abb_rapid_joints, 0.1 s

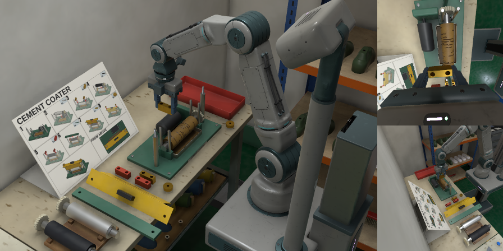R joints 11 19 6 106 -2 55 83, 523 -54 186, 0 0 -100, -100 -5 0, 56. Torso joints 484. Base. Camera -352 1030 1208, 46 -64 -62, -81 -59 1
MoveAbsJ [11.4,19.0,5.9,106.3,-2.5,55.0,82.7], vmax, fine, tool0;
g_MoveTo 55.7;
Set_torso [483.7];
Set_base [0.0,0.0,0.0];

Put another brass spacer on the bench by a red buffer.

MoveAbsJ [5.7,20.5,7.1,105.6,-2.9,54.2,89.8], vmax, fine, tool0;
g_MoveTo 49.8;
Set_base [-0.1,0.0,0.0];
